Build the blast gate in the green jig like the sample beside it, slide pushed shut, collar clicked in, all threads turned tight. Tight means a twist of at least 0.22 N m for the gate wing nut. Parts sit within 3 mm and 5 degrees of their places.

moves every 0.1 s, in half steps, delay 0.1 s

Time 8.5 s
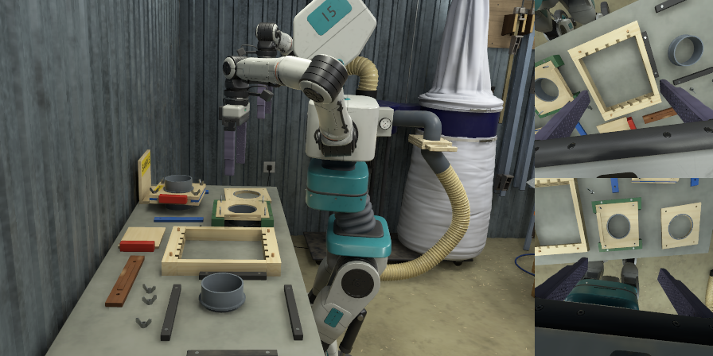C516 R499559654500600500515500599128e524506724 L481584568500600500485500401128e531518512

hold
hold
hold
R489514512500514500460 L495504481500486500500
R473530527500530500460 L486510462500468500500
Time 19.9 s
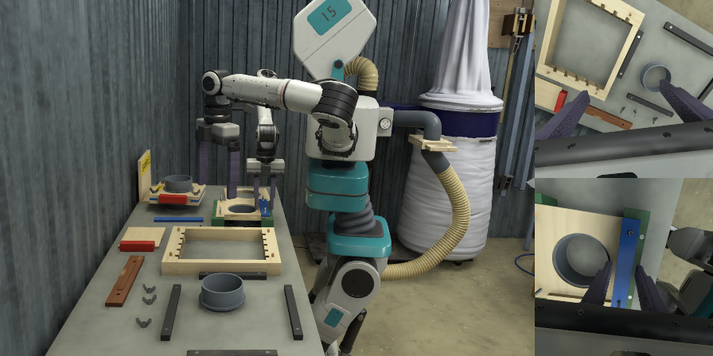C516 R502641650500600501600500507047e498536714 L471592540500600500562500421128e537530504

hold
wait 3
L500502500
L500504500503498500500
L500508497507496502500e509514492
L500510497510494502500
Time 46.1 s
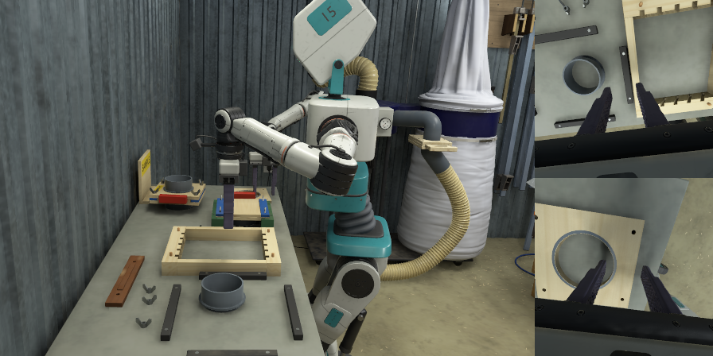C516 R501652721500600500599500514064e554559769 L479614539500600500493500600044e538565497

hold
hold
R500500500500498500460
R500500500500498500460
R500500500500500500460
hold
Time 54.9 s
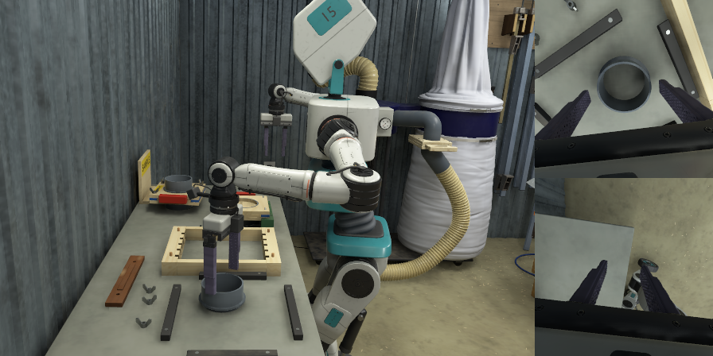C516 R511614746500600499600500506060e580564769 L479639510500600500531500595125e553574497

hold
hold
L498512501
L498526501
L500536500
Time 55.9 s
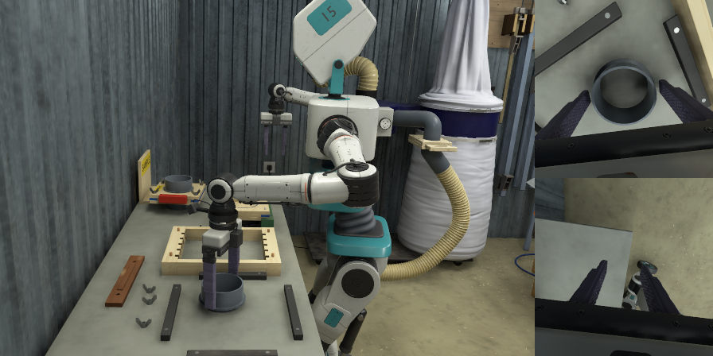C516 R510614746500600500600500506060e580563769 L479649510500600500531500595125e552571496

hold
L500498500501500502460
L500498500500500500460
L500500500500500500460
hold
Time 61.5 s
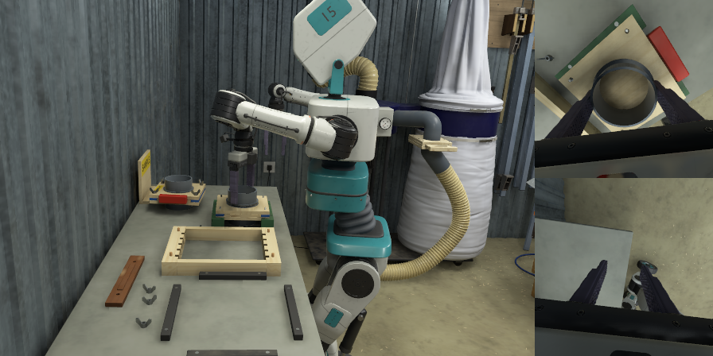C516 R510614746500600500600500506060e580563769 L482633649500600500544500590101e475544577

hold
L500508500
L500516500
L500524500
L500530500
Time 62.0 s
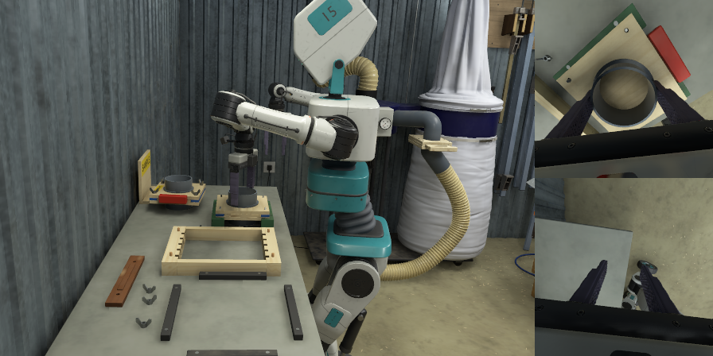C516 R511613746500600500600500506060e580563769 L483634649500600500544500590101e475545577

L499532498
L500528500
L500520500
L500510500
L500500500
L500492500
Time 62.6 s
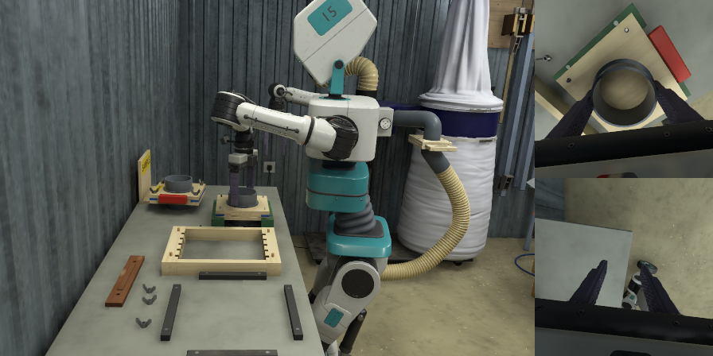C516 R511614746500600500600500506060e580564769 L483634649500600500544500590101e474545577

hold
L500494500
hold
hold
L500502500
L500504500502500499521
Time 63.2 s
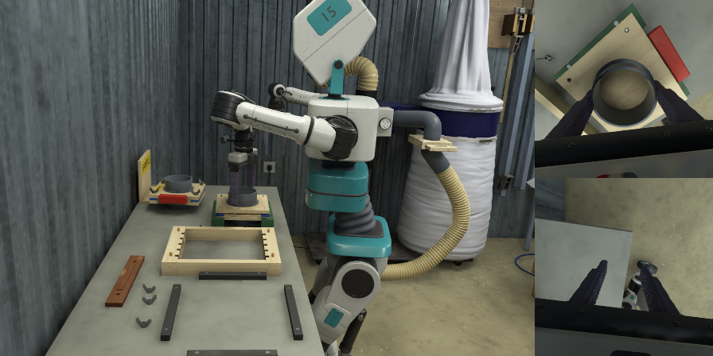C516 R510613746500600500600500506060e580563769 L483634649500600500544500590101e475544577

L500504500
hold
hold
hold
hold
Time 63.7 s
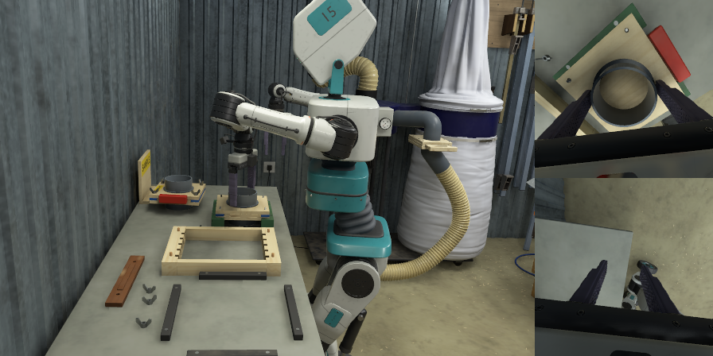C516 R510614746500600500600500506060e580563769 L483634649501600500544499590122e474545577

hold
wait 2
L500478500
L497452497
L494426484
L492416462500498500460
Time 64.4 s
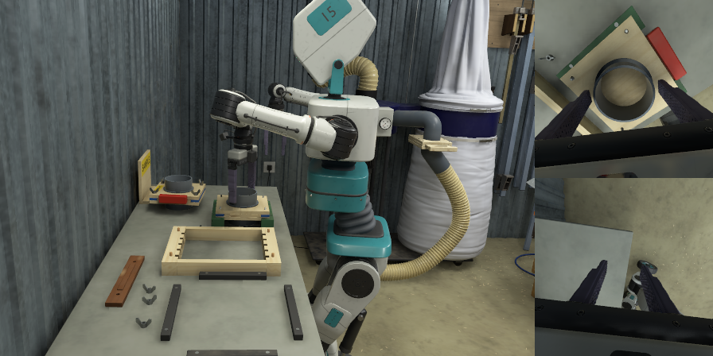C516 R510614747500600500600500506060e580563769 L482627648501600501544499590122e476540574

L482444426500494500460
L472482395500492500460e518488397
L468504381499492498500
L467512379497490500460
L468514381497490500460
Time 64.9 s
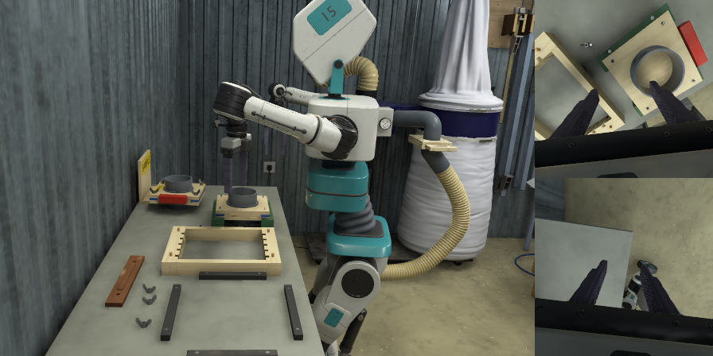C516 R510613746500600500600500506060e580563769 L477618627501600502539498592082e480537552

L468514381497492500460
L468514378497492500460
L468514378498490501500e562522409
L470514379498490501479e565522419
L468512381497492500500e564524430
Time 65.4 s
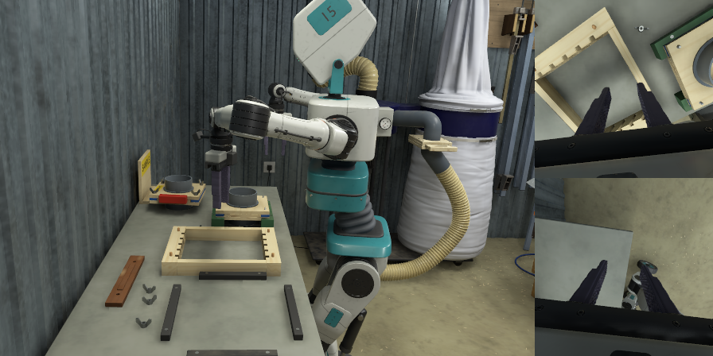C516 R510614746500600500600500506060e580563769 L468621594501600501531499595041e493544523

L466512382497492500500
L468512381498492501500
L470514379498490501500
L467514379497490500500
L467512379497492500500
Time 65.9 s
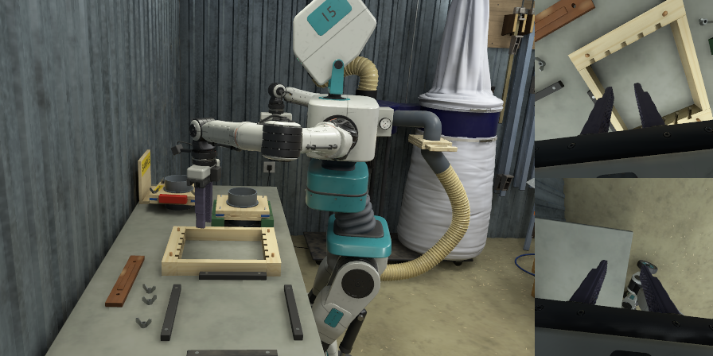C516 R510614746500600500600500506060e580564769 L459625558500600501522499598038e514554505

L468512381498492501500
L468514381498490501500
L467512379498490501500e518504493
L466512382498492501500
L466512382498492501500
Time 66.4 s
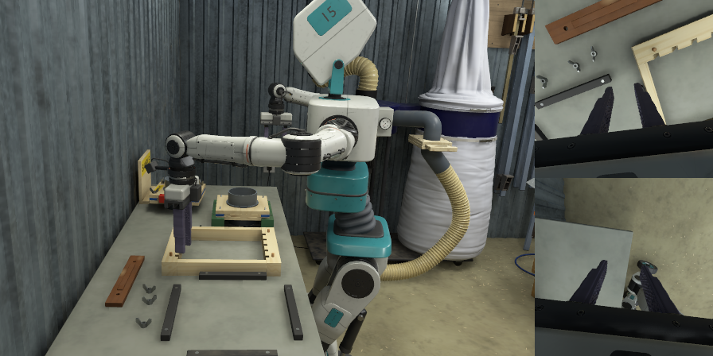C516 R510614746500600500600500506060e580564769 L451629528501600501514499599038e521557502

L468514381497490500500
L465512380498490501500
L464512382498492501500
L466516388497492503500
L472538414497494503500
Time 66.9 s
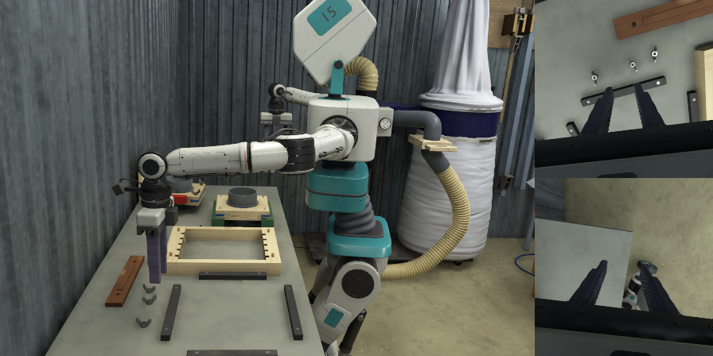C516 R510614746500600500600500506060e580564769 L441633492501600501505499600038e513557505

L478558443497496503500
L487560472
L494548492
L496526501
L497508503
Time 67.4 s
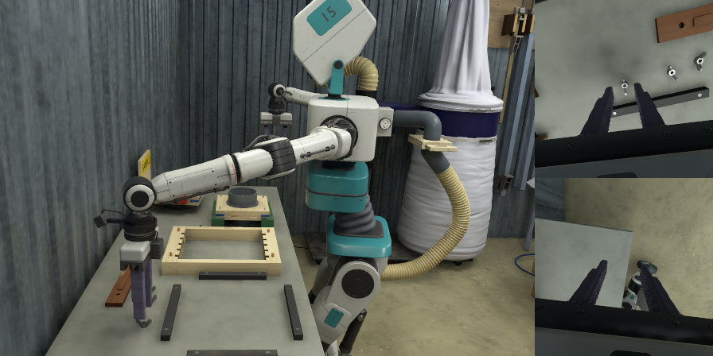C516 R510614746500600500600500506060e580564769 L438645481500600500502500600038e506562509

L498500501500500500500
hold
hold
L500514503
L500528503
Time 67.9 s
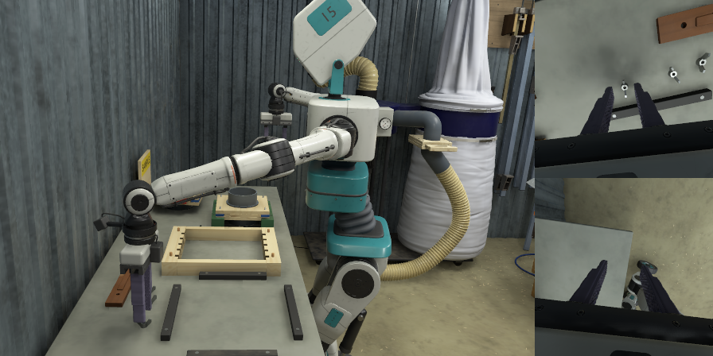C516 R510614746500600500600500506060e580564769 L438646481500600500502500600038e506563510

L501532502
L501526502e493504504
L500516500
hold
hold
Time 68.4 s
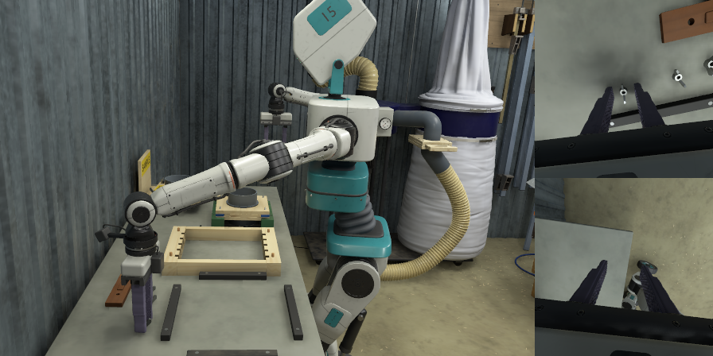C516 R510614746500600500600500506060e580563769 L438653481500600500502500600038e504564511

L500500500500500500462
hold
hold
hold
hold
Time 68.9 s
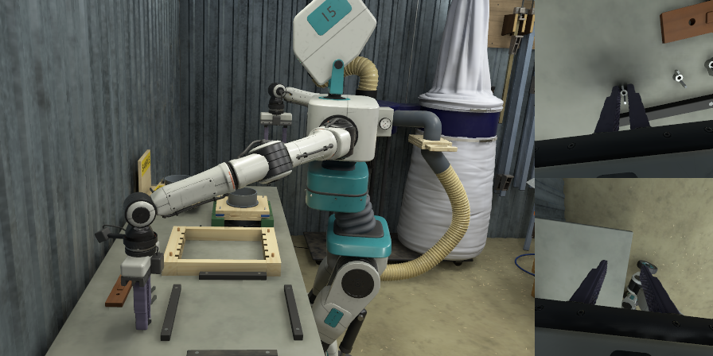C516 R510614746500600500600500506060e580563769 L438653481500600500502500600013e504564511

hold
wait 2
L500478500
L500452503
L503426513500502500500
L507412533500508500500
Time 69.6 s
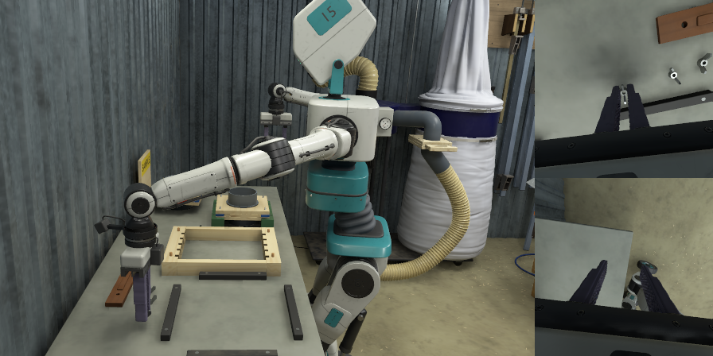C516 R510614746500600500600500506060e580563769 L438643483500600500503500600013e508560508

L514432569500516500500
L519462601500522497500
L521484618500528497500
L520494621502530499500
L522496623502528499500e506494498
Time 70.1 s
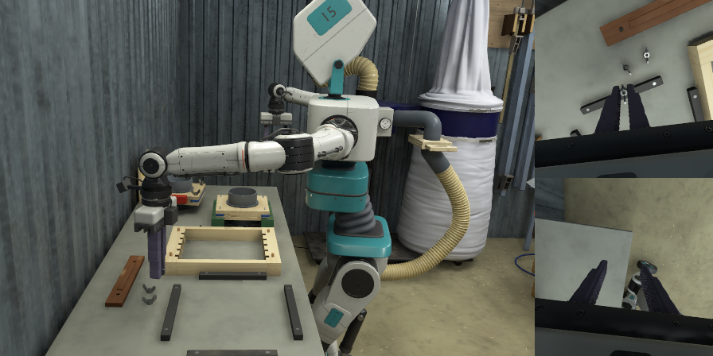C516 R510614746500600500600500506060e580563769 L443633509500600499525501597013e518557503

L523496624503528497500e497490503
L522496625504528499500e490488506
L522498623503528497500e476494512
L522498623502528499500e466492518
L522498623502530499500e460486523
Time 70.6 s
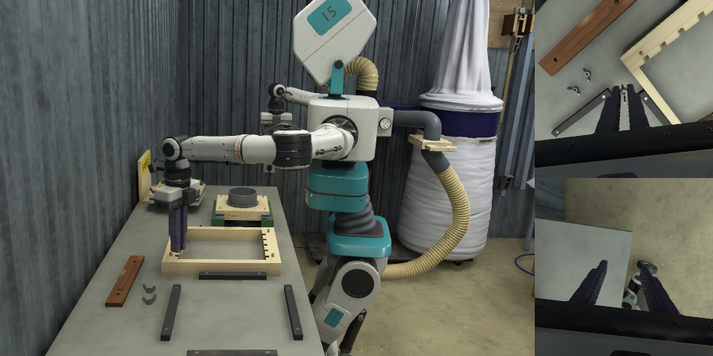C516 R510614746500600500600500506060e580563769 L448631539500600499547501589013e515555504

L522496623503530500500e456480529
L523496621502528499500
L522494623502528499500
L522494623502528499500
L522496620503528500500
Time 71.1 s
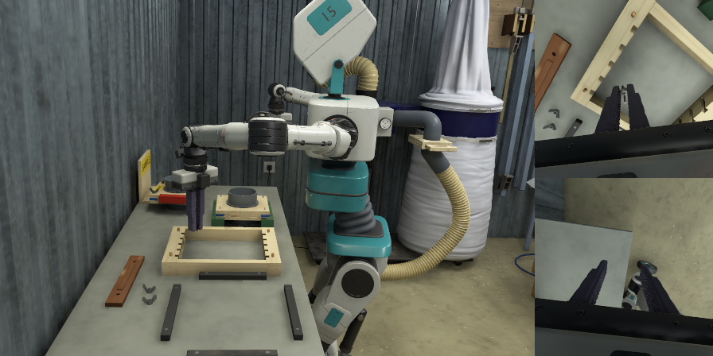C516 R510614746500600500600500506060e580563769 L454630572500600499569500573013e502550513

L520496621503528500500e440480569
L520496621502528499500e439478580
L520494621502528499500e443484584
L520494621503528500500e448492591
L522496620503528500500e455492595
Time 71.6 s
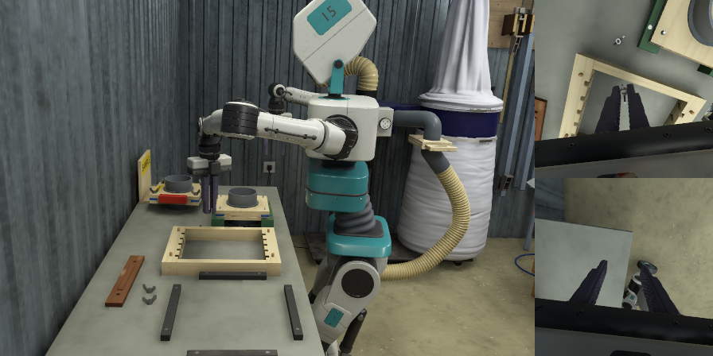C516 R510614746500600500600500506060e580563769 L460629605501600500586500552013e485546534

L521496615503526500500
L518498602501524502500
L512512568500516500500
L505524535502508499500
L501518510
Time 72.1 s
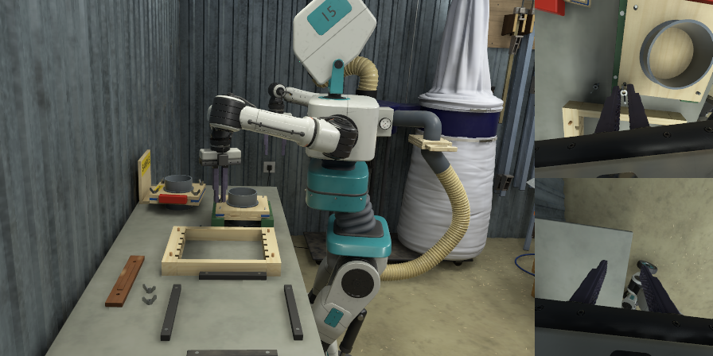C516 R510614747500600500600500506060e580563769 L465630631501600499594500533013e476545558

L498506501
hold
hold
L500506497
L502510499498500501500
L500508500
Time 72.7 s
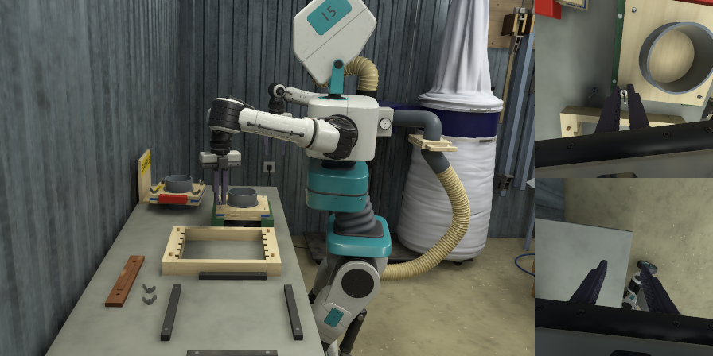C516 R510614746500600500600500506060e580563769 L465632631501600500594499533013e475547559

hold
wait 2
L502500499
L502502499
hold
hold
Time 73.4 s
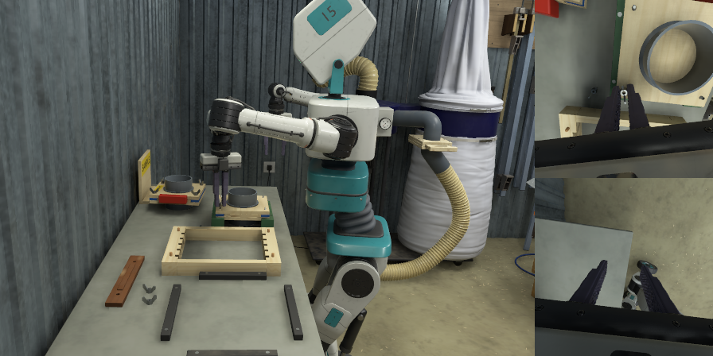C516 R510614746500600500600500506060e580563769 L465633631500600500594500533013e475547559

hold
L501506502
L501510502500508500500
L500508500500544500500
L498506501500582500500
L498506501500602500500e499508498
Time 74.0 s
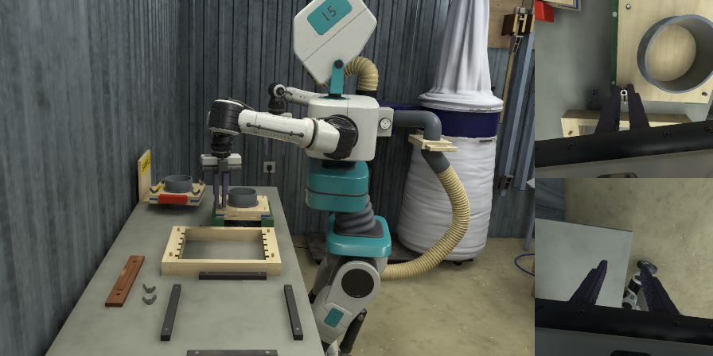C516 R510613746500600500600500506060e580563769 L465634631500600500598500520013e475548559

L498506501502598499500
L498506501502562499500
hold
hold
L498506501500502500500
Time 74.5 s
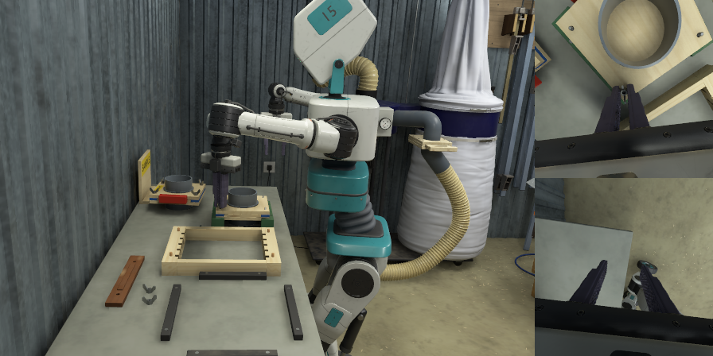C516 R511614746500600500600500506060e580563769 L465634631500600500590500457013e475550559

hold
hold
L498506501500500500521
hold
hold
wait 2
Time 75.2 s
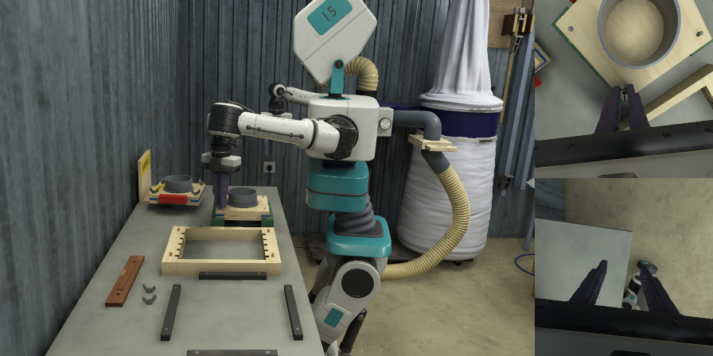C516 R511614746500600500600500506060e580563769 L465634631500600500590500456023e475550559

hold
L499498498
L491492489
L480488480
L468490480503494500500
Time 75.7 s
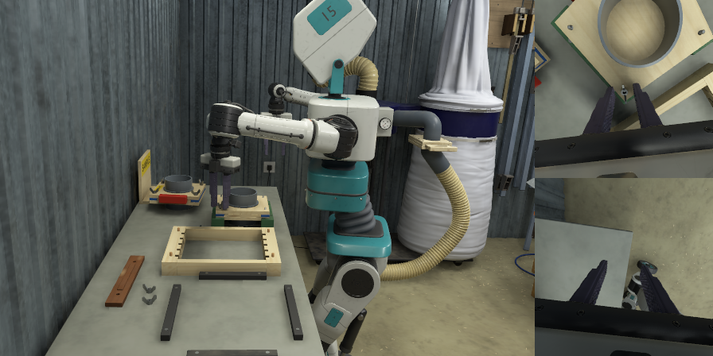C516 R510614747500600500600500506060e580563769 L464634630500600500590500456034e475550558

L458496488503488500500
L462500508500484500500
L470502530498484501500
L489500546498484501500
L510500552500484500500
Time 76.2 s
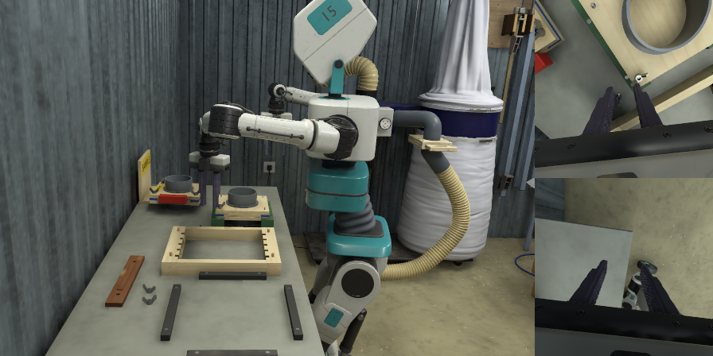C516 R510614746500600500600500506060e580563769 L455633631501600500594499467034e474550562

L527498542501484502500
L538500520501486502500e500490513
L539500494501486502500e504486489
L535500473502484499500e506490469
L520500452500484497500
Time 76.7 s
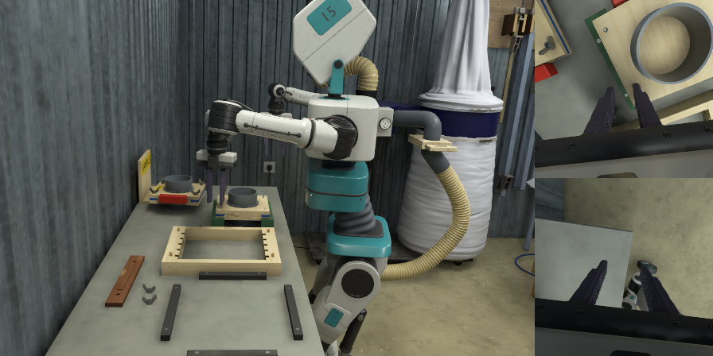C516 R510614746501600500600500506060e580563769 L461633637499600500598501479033e474549565

L498500442499484498500
L479502447499484498500
L466500466500486500500
L460500492498486501500
L462500516498484501500
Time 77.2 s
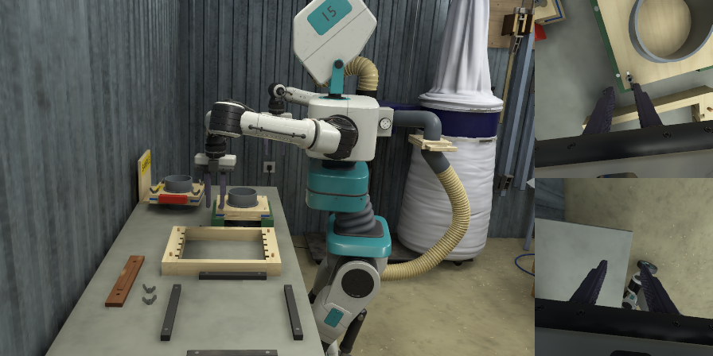C516 R510614746500600500600500506060e580563769 L460633626500600501600500494034e476548554

L472500539500484500500
L491500552500486500500
L513500549501486502500
L530500532501484502500
L538500508501484502500
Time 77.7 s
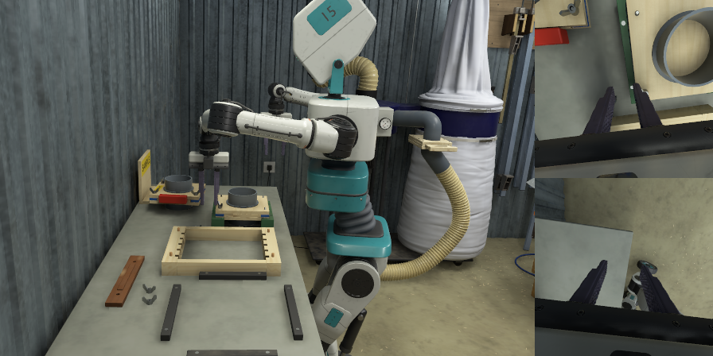C516 R510614747500600500600500506060e580563769 L456633634500600500600500508034e474549563

L541500487502484499500
L536500462500484497500e509486461
L519500445500486500500
L499500443499486498500
L480500457500484497500
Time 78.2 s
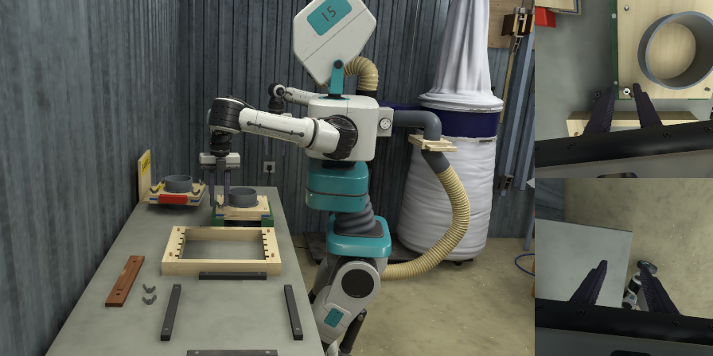C516 R510614747500600500600500506060e580563769 L464633629499600501597500523034e476546557

L465500480499484498500
L459500501498484501500
L462500526498486501500
L473500546500486500500
L493500550501484502500
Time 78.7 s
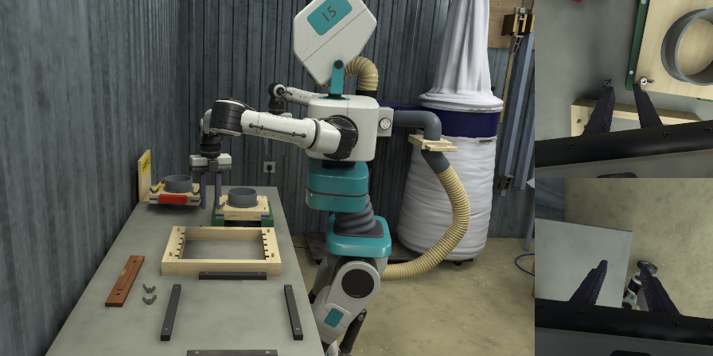C516 R510613746500600500600500506060e580563769 L456633627501600500593499538034e475548558

L516500541501484502500
L534500521501484502500
L544500502500484500500
L545500476500486500500
L537500454500486500500
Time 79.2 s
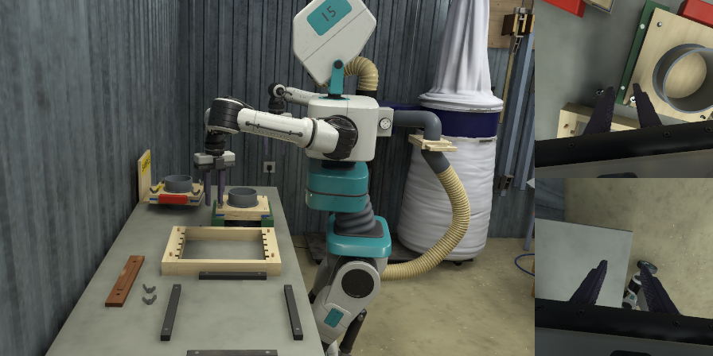C516 R510614746500600500600500506060e580563769 L461633633500600500586500550034e475547562

L519500445500484497500
L494500453502484499500
L474500469499486498500e508494478
L460500487497486500500
L455500512498484501500
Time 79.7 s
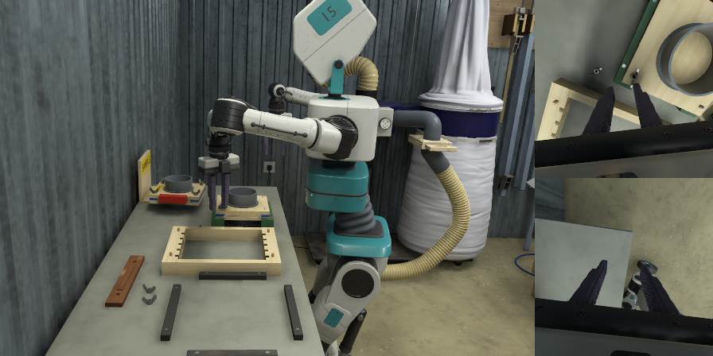C516 R511614746500600500600500506060e580563769 L463633622500600501579499562034e478546551

L460500533500484500500
L476500546500484500500
L500500544500484500500
L524500532500486503500
L540500516501486502500
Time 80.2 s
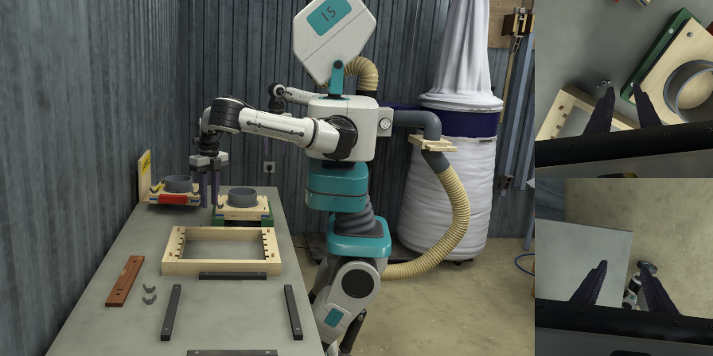C516 R510614746500600500600500506060e580564769 L456633630501600500568499573033e475546560

L552500493501484502500
L550500469500484500500
L535500455500486497500
L511500454502486499500
L486500462500484500500
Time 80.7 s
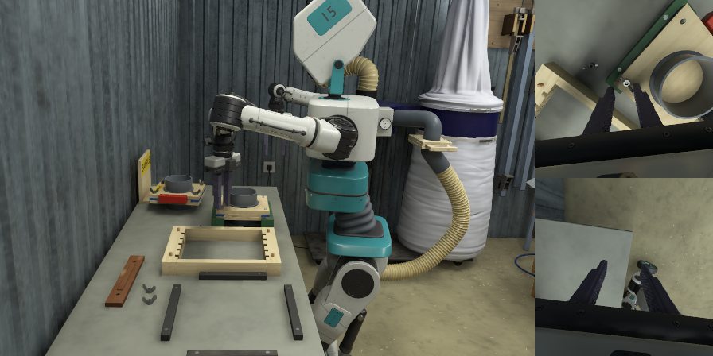C516 R511614746500600500600500506060e580564769 L467633625500600501556499583034e478544552

L468500474499484498500
L452500496499484498500
L450502518500486500500
L461500535500486503500e489496543
L486500543498484501500
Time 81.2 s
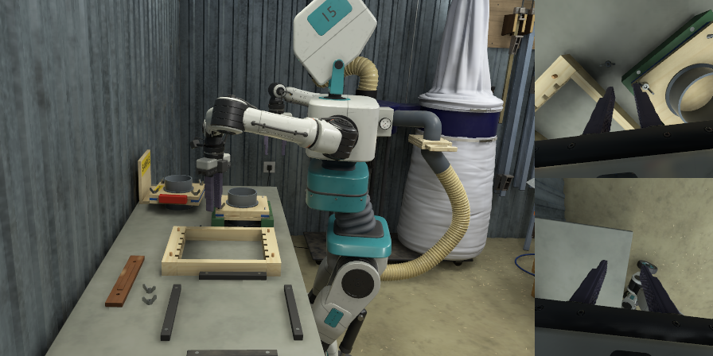C516 R510613746500600500600500506060e580564769 L459633623501600501545499589034e477546552

L512498537498484501500
L533500527501484502500
L550500510503484500500
L558500491503486500500
L549500477502492499500
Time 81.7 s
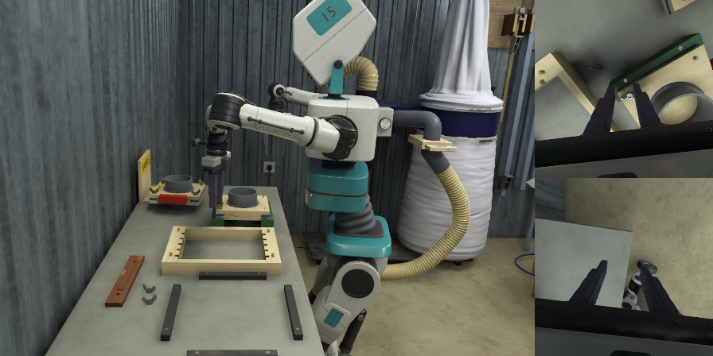C516 R510614746501600500600500506060e580563769 L463633630500600500531500595034e476543559

L522500476
L493508504
L472516529
L476512528
hold
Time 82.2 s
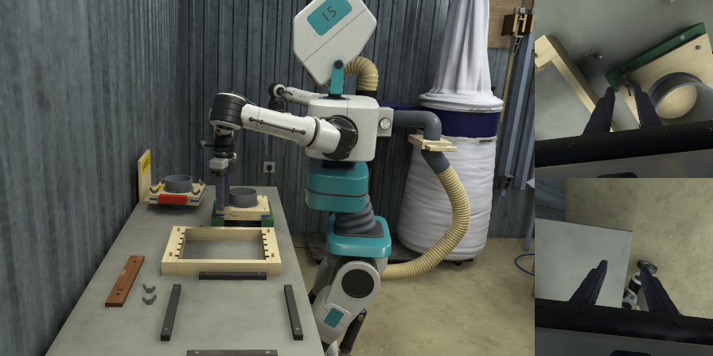C516 R510614746500600500600500506060e580563769 L466635630500600501528499596034e476544558

L501500502
L503500500500500500466
hold
hold
hold
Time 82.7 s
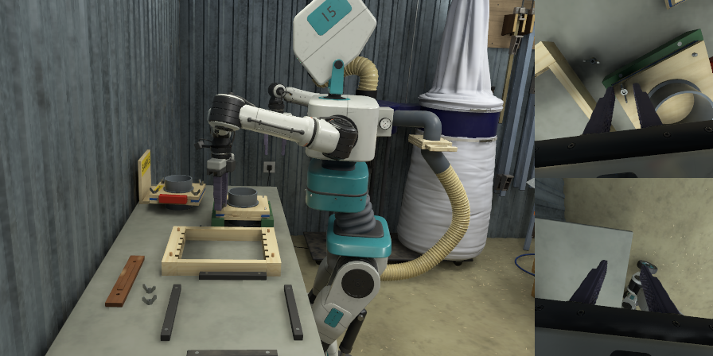C516 R510614746500600500600500506060e580563769 L465635631500600501528499596033e476545560

hold
hold
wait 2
L499500498500536500500
L499500498500572500500
L499500498500584500500
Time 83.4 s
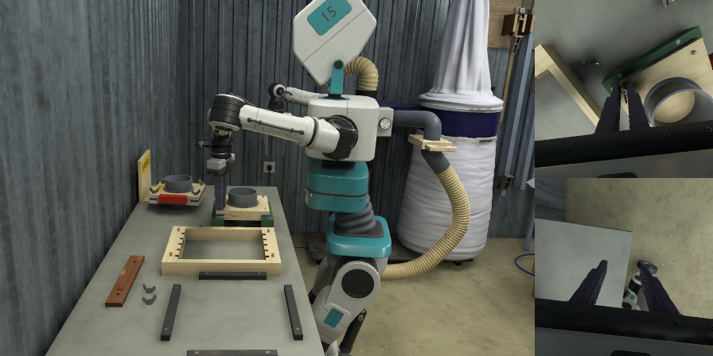C516 R510614746500600500600500506060e580563769 L465635631500600500545499589013e475546560

L499500498500584500500e499506498
L499500498500584500500
L499500498500584500500
L499500498500584500500
L499500498500584500500
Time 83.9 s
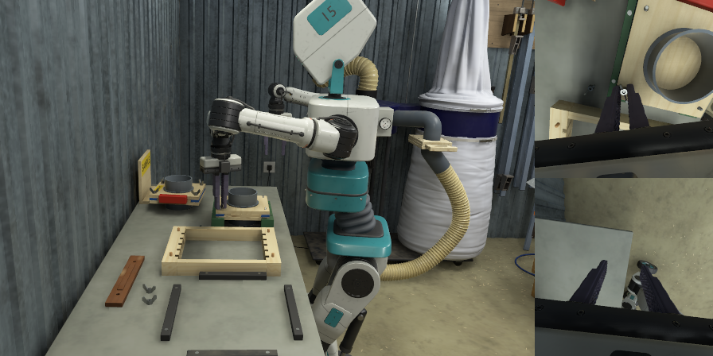C516 R510614746500600500600500506060e580563769 L465635631501600500593499538012e475547559

L499502498500584500500e500502500
L499502498500584500500
L499502498500586500500
L500502497500580500500
L500502497500552500500
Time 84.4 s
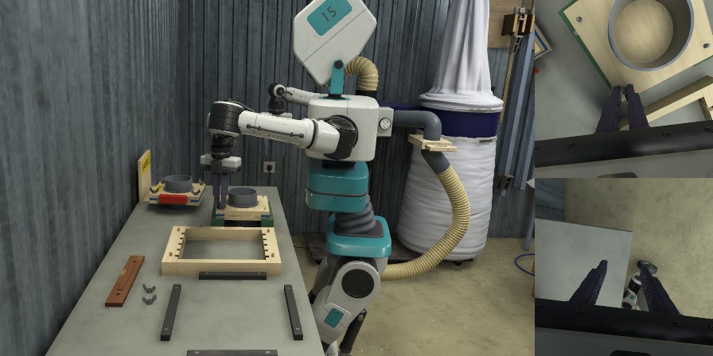C516 R511614747500600500600500506060e580563769 L465635631500600500592500462012e475549559

hold
hold
hold
L500502497499504498526
hold
hold
